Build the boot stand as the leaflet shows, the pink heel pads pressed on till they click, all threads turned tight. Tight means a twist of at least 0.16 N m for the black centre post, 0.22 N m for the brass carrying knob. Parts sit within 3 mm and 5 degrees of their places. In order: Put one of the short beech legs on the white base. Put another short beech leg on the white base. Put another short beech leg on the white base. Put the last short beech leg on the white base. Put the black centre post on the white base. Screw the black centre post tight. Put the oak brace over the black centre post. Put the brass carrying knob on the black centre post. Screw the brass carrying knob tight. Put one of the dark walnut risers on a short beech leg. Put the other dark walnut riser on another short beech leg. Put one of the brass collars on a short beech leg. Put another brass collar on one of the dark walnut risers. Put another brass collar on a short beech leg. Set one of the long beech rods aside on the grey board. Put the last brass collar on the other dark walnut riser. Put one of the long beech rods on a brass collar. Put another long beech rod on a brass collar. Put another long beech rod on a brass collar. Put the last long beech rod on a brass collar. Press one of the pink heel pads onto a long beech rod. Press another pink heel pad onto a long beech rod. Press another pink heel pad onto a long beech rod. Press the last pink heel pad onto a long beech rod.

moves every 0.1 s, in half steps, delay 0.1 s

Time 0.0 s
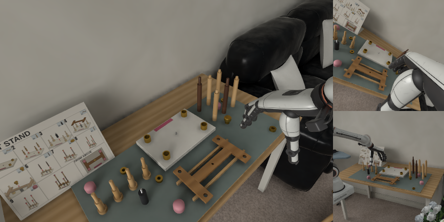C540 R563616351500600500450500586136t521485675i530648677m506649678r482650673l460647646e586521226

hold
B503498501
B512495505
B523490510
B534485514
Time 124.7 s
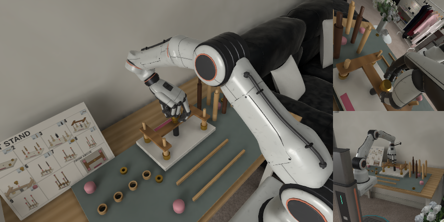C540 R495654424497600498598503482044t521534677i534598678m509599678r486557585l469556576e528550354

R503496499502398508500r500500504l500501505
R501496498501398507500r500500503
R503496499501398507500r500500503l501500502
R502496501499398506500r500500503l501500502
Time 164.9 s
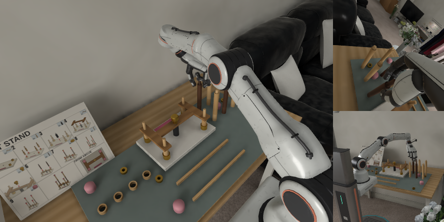C540 R530647474500600501599500489027t522542676i534591678m509590677r486557593l470556584e539573378

Ri500501501m500502501r500500501
Ri500503500
Ri500501500
Rt500502500i500496500m500497500
Rt500505500m500495500
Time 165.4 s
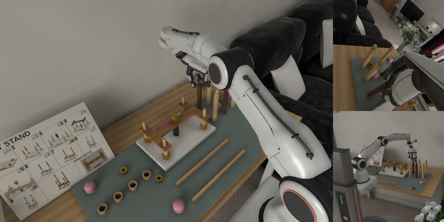C540 R530647474500600501599501489029t522541676i534592678m509592678r486557594l470556584e539572377

Ri500495500m500495500
Rt499504500i500494500m500495500
Rt499504500i500494500m500495500
Rt500499500i500494500m500499500
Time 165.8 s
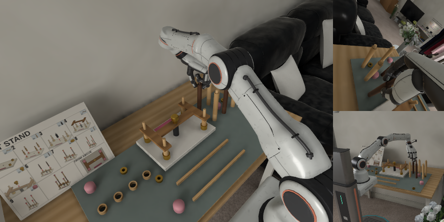C540 R530647474500600501599501489019t522546677i534586678m509586678r486557594l470556584e539572377

Ri500494500
Rt500504499i500498499m500497499
Rt501511497i499497498m500494498r500500497l500500498
Rt501514496r500500496l501500496
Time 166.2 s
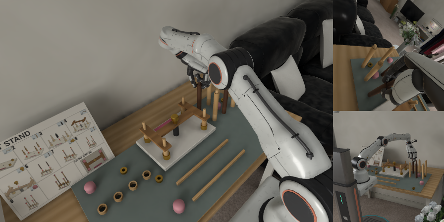C540 R530647474500600501599500489016t521545677i534580678m509585678r486557594l470556584e539572377

R501496498t501512497i499497499m500494498r500500496
R501482498r500500496l501501496
R501468498i499495498m499493497r500500496l501501496
R499456497t500511497r500500496
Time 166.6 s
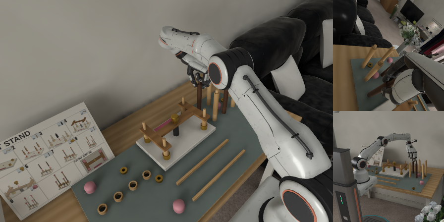C540 R530646474500600501599500489015t522547676i534581678m509585679r486557589l470556580e539572377

R499448497t500512497r500501496l500501497
R501438494t500513497m500492497r500501496l500500497
R501432485500498500500t501515496i499495499r499501496l500501497
R503432461m500491496r499501497l500501497
